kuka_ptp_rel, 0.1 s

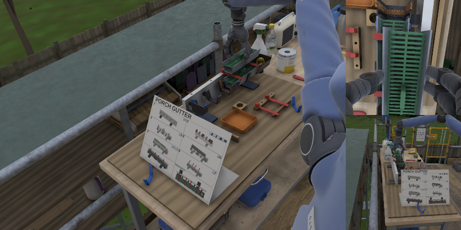R joints 13 117 -54 63 -65 41 96, 252 -1144 222, 1 1 -100, 77 -64 0, 67, tips 0 -44 176, 15 45 177, -15 45 178. Torso joints 692. Base. Camera 348 389 1050, 15 -78 -61, -99 -9 -13

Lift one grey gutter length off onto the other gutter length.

GRIP(52.3)
